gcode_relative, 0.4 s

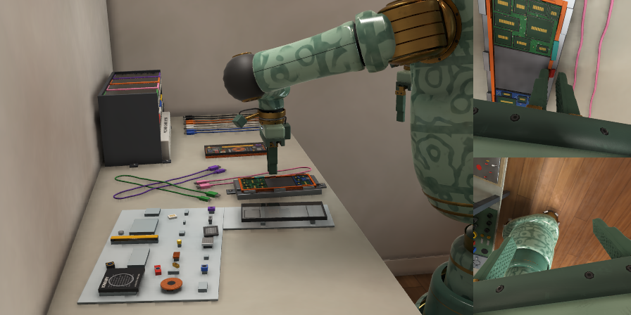R 379 -255 890, -1 0 -100, 0 -100 0, 110. L 510 159 801, 0 0 -100, 82 -57 0, 13. Base. Camera -505 1121 1285, 73 -61 -31, -65 -76 -3

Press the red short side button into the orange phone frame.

T2 G91 G1 X-1.1 Y4.8 Z7.6 A0.0 B0.0 C0.0 S23.0
